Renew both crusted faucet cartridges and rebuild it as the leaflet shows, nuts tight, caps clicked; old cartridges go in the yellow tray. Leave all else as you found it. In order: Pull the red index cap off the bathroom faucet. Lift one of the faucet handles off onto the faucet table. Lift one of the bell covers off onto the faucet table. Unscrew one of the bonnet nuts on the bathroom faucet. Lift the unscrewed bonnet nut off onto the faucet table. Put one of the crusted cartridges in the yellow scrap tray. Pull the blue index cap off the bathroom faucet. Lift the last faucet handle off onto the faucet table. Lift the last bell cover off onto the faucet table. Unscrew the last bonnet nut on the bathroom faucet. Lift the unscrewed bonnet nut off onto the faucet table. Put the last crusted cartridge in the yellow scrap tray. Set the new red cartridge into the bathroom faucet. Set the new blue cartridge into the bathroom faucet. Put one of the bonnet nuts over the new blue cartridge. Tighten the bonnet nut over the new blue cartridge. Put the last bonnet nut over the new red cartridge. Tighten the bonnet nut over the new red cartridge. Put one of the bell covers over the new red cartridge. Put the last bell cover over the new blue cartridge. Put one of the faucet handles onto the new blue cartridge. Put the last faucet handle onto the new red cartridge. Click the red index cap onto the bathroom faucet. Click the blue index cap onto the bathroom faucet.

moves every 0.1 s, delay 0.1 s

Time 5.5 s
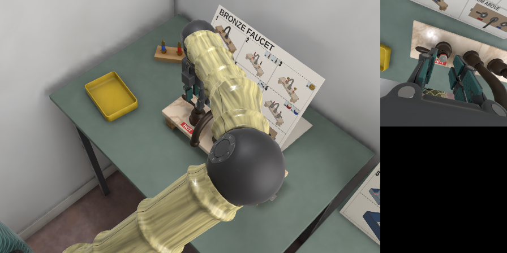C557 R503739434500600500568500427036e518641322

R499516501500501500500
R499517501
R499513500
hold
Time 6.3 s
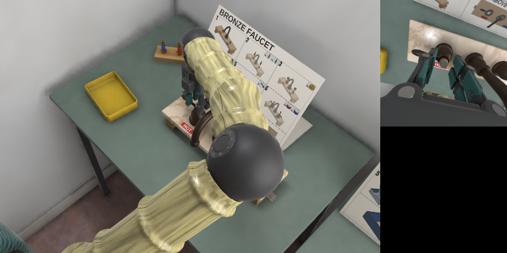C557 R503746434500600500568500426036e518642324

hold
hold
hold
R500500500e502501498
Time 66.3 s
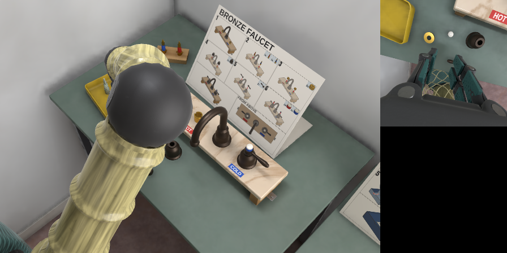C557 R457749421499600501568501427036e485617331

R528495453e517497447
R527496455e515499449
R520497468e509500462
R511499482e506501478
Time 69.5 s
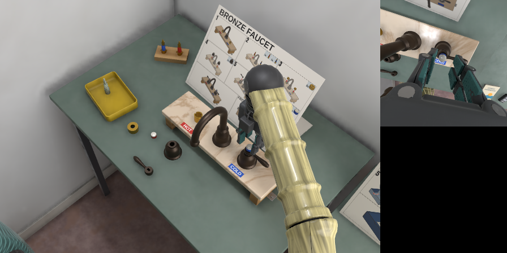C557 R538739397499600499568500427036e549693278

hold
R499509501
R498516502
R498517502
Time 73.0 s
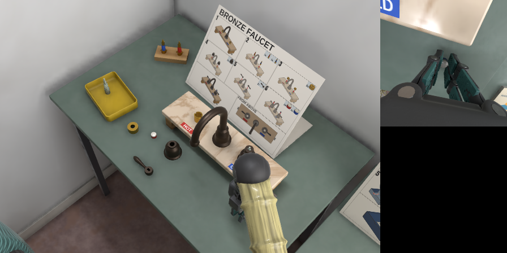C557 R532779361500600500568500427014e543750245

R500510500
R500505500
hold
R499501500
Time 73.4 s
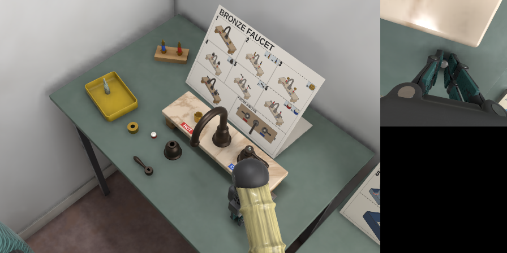C557 R532781361500600500568500427014e542750244

hold
R499501501500500500528
hold
R500501500
hold
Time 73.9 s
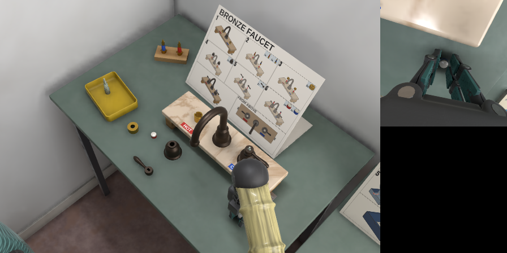C557 R532781361500600500568500427033e542750244

R499499500
R499491501
R500481502500498500500
R500467505500494500500
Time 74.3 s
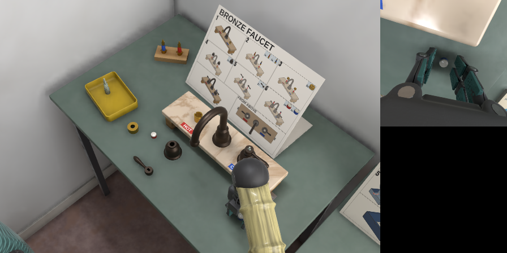C557 R532780361500600500568500427042e543750245

R500457509499488500500
R501454516499480500500
R502454523500472500500
R503456528500465500500
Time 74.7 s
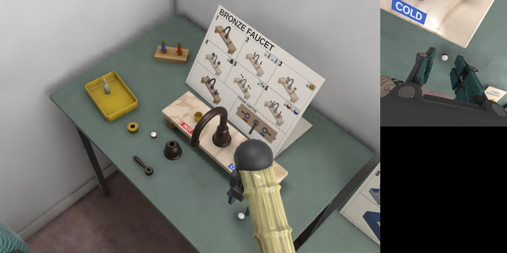C557 R533760367500600500584500445042e548735254

R504460531500461500500
R504468534500458500500
R504477536500455499500
R505484536500454499500
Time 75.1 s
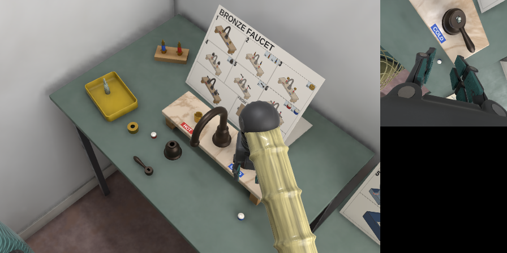C557 R535745379499600499600501494042e551719264

R505489535500455500500
R503495530501463500500
R502502522501472500500
R502516512501483500500
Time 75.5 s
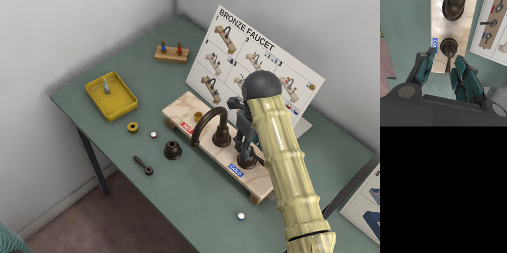C557 R537740394500600499583501555042e551703277

R501527505501493500500
R500527501
R500519500
R499510500
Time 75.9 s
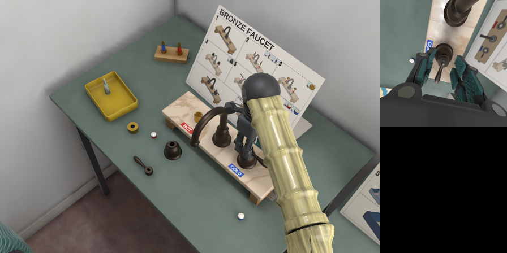C557 R537749397499600499573501568042e552704279

hold
hold
hold
R499500500500500500460
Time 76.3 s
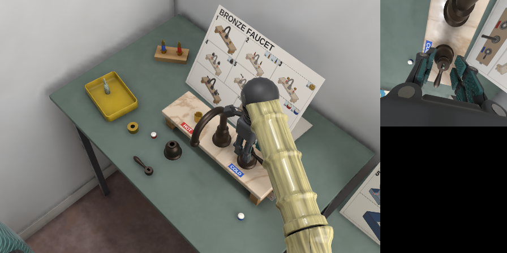C557 R537750397500600500573501568042e552704278

R499500500500500500460
R499500500500500499460
hold
hold
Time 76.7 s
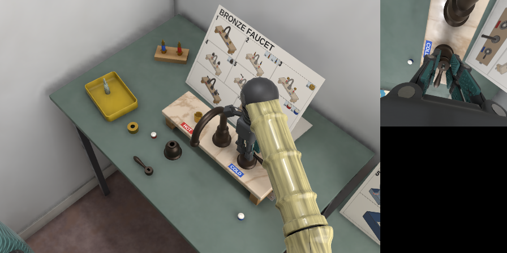C557 R537750397500600500573500568023e552704278

hold
R500496500
R500489500
R499479500
R498470500
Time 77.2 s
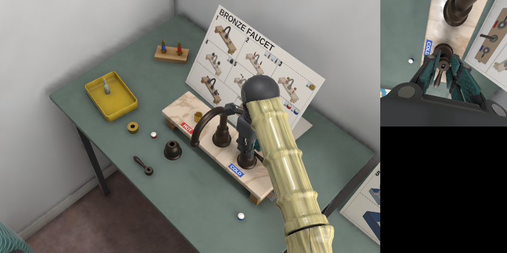C557 R538747397500600500573500568023e551704278

R495472497
R491484492
R484501484
R475514476
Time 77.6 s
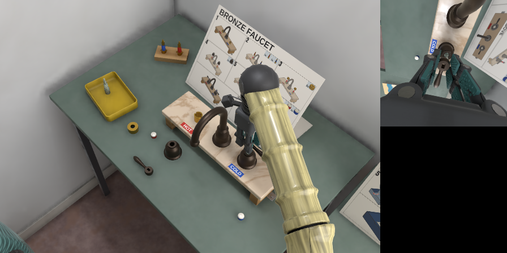C557 R535738395500600500574500568023e551701278

R470524472
R469532472
R470537472
R471538472
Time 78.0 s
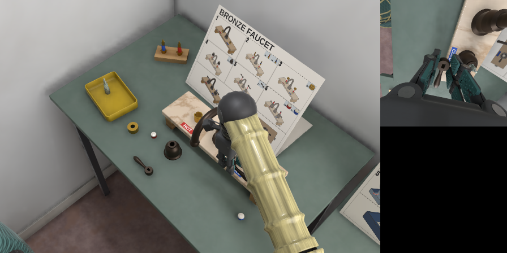C557 R522749383501600500573499568023e551712270

R471537472
R471538473
R471538473
R472537473500500501500
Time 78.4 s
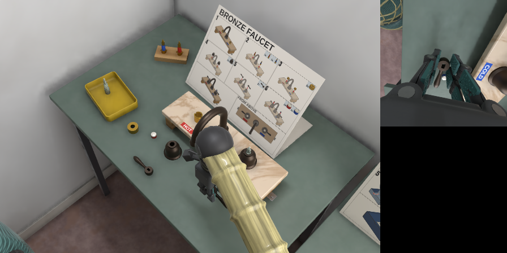C557 R508767369501600500573500568023e549730258

R475534477
R482528484
R490521491
R496514497
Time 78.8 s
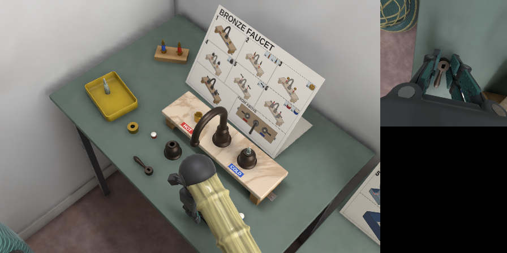C557 R500780362500600500573500568023e547739252

R499508499
hold
R499502500
hold
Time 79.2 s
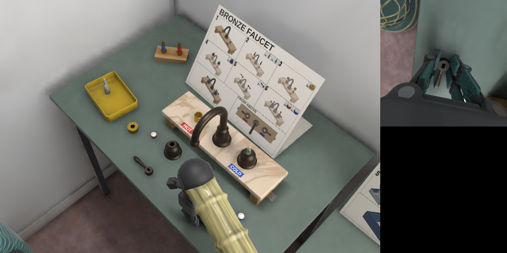C557 R500781362500600500573500568023e547739252

hold
R500501500500500500540
R500501500500500500540
R499501501500500500540
R499501501
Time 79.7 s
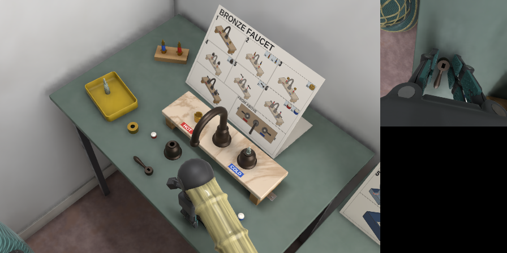C557 R500781361500600500573500568042e547739252

hold
hold
R500496500500501500500
R501488501500502500500
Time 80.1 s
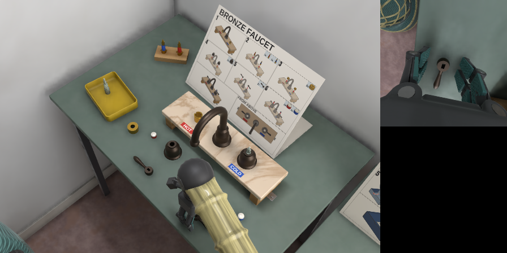C557 R500782362500600500573500568064e547739252

R507479507500508500500
R515472515500519500500
R522468522500527500500
R525466525500531500500
